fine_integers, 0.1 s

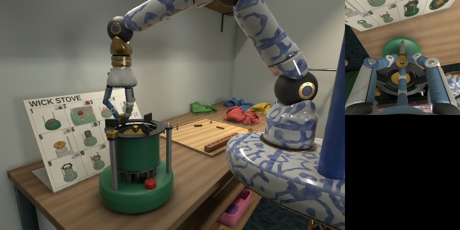R 482 302 223, 0 1 -100, -70 -71 -1, 21, tips 0 -19 146, 15 9 145, -16 9 146. Base. Camera -51 717 394, 60 -76 -25, -78 -63 1
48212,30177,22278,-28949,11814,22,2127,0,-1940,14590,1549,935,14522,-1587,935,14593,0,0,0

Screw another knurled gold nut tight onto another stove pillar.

48198,30245,22199,-28986,11760,49,639,0,-1182,14253,699,476,14076,-871,196,14173,7,2,1
